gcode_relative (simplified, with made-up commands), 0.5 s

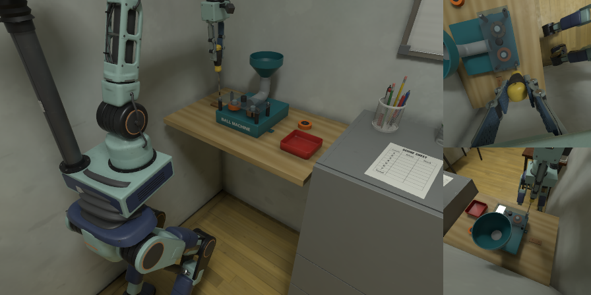R 490 -44 1101, 0 0 -100, -99 11 0, 32. Base. Camera -452 -622 1425, 70 43 -57, 50 -86 -2

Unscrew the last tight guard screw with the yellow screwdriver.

G91 G1 X4.8 Y-1.6 Z-0.6 A0.0 B-0.3 C-62.0 S23.1
